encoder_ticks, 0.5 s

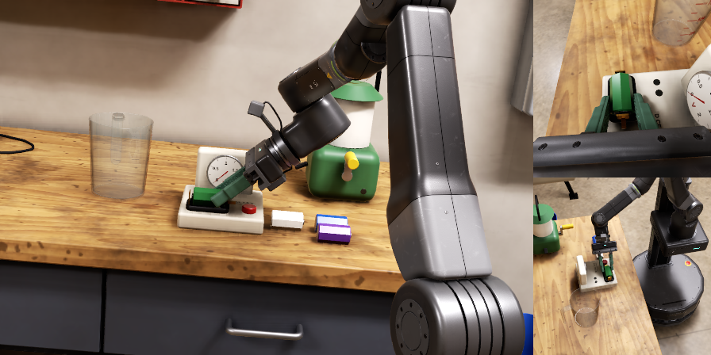R joints 71 37 78 55 60 -98, 355 -490 57, 74 0 -67, 1 -100 0, 33. Torso joints 402. Camera 336 826 490, -4 -96 -29, -99 2 10
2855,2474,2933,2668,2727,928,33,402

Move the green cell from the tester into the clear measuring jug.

2797,2423,2851,2556,2722,1189,23,402
